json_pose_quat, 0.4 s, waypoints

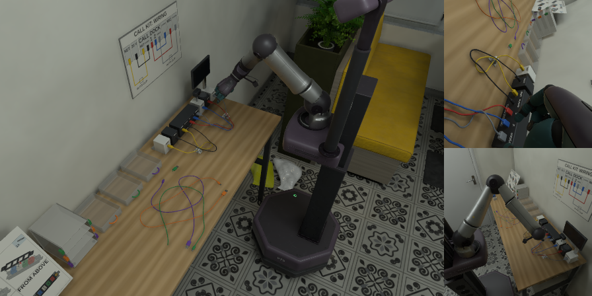R 559 -32 992, 44 -4 -90, 14 99 2, 20, tips 15 23 124, 15 71 125, 6 44 74, -10 40 66, -21 39 60. Base. Camera -123 1251 2112, 32 -62 -72, -88 -47 0
{"arm": {"position": [0.559, -0.032, 0.992], "rotation": [0.228, 0.069, 0.971, -0.005], "gripper": 0.020, "thumb": [0.015, 0.023, 0.124], "index": [0.015, 0.071, 0.125], "middle": [0.006, 0.044, 0.074], "ring": [-0.010, 0.040, 0.066], "little": [-0.021, 0.039, 0.060]}, "base": [0.000, 0.000, 0.000]}

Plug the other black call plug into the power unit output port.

{"arm": {"position": [0.555, -0.052, 0.997], "rotation": [0.225, 0.070, 0.972, -0.007], "thumb": [0.015, 0.022, 0.124]}}
